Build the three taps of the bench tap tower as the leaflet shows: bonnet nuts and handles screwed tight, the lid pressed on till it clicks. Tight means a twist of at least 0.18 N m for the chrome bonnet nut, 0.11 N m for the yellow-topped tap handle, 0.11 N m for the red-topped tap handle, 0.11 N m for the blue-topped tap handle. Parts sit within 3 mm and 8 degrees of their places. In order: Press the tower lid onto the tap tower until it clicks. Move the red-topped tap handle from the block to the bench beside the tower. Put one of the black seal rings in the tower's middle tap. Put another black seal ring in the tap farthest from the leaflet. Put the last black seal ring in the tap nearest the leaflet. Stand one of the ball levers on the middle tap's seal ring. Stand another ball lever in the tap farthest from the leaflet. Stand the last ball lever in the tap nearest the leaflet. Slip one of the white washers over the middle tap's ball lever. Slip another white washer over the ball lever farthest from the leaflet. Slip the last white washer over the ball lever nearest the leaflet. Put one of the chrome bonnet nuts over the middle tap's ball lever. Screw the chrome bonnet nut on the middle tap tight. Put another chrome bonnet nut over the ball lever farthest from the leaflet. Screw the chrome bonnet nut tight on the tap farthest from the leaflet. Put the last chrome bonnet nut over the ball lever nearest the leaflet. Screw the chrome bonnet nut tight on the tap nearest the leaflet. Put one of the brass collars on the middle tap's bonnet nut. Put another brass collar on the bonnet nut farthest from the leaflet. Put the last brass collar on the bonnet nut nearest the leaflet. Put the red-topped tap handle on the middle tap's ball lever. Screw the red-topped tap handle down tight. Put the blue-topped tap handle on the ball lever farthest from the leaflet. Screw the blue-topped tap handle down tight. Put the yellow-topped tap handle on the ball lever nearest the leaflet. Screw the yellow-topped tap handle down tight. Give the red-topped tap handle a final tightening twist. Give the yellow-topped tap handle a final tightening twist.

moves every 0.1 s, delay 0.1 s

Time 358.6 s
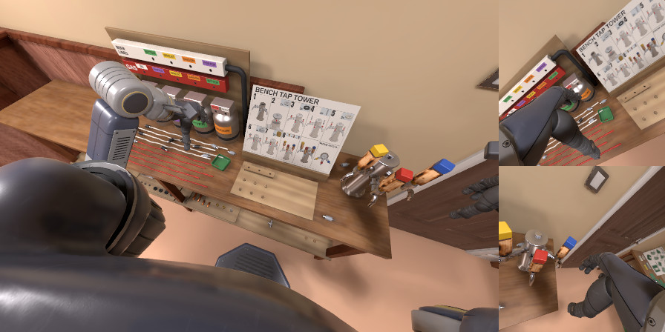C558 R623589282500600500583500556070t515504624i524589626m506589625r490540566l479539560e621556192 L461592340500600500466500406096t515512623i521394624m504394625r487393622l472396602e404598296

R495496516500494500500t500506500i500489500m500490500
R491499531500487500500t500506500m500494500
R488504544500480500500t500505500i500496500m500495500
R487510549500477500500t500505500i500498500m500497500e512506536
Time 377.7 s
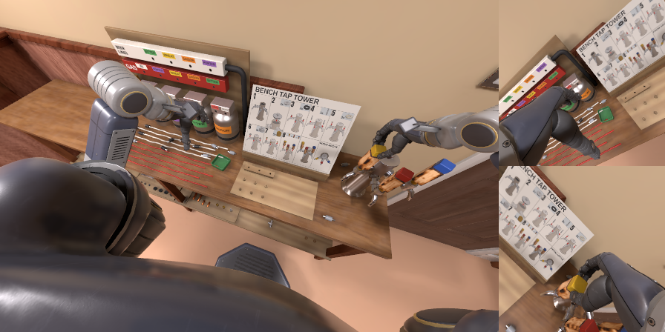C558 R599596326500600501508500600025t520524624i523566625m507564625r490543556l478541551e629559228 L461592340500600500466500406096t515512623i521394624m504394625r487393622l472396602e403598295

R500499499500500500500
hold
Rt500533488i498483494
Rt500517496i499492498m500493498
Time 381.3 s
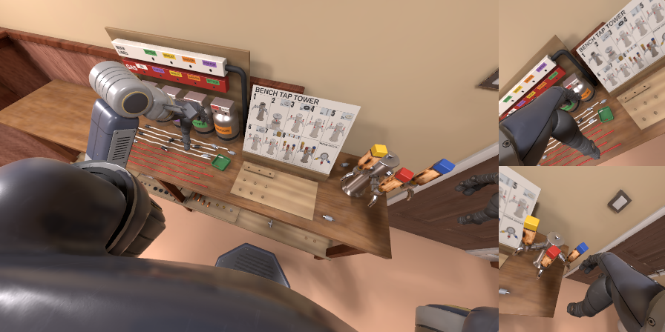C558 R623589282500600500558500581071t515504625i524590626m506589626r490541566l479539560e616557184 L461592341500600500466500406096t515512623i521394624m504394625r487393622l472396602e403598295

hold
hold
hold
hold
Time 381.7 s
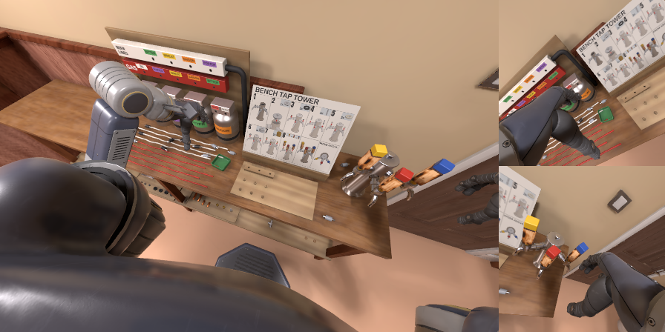C558 R623589282500600500558500581071t515504625i524590626m506589626r490541566l479539560e616557184 L461592341500600500466500406096t515512623i521394624m504394625r487393622l472396602e403598295

done
